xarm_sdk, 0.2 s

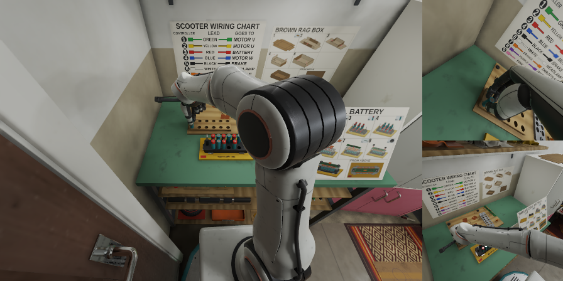R 654 220 77, -1 0 -100, 100 -5 -1, 8, tips 22 52 176, 34 81 178, 9 82 178, -14 57 88, -30 57 79. Base. Camera 20 153 635, 66 -4 -75, -5 -100 0
arm.set_servo_cartesian([654.1, 220.1, 76.5, -179.6, 0.3, 87.0])
arm.set_gripper_position(50)
arm.move_thumb(21.6, 52.3, 176.0)
arm.move_index(33.8, 81.3, 178.0)
arm.move_middle(8.8, 81.9, 177.7)
arm.move_ring(-13.7, 56.9, 88.3)
arm.move_little(-29.6, 56.5, 79.2)
base.move(0.0, 0.0, 0.0)

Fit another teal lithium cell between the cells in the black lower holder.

arm.set_servo_cartesian([652.6, 218.7, 94.6, -179.7, 0.3, 87.1])
arm.set_gripper_position(0)
arm.move_thumb(22.1, 61.7, 173.1)
arm.move_index(32.7, 76.0, 176.4)
arm.move_middle(8.6, 76.7, 175.8)
arm.move_ring(-13.7, 57.9, 84.2)
arm.move_little(-29.7, 57.5, 76.2)
base.move(0.1, 0.1, 0.0)
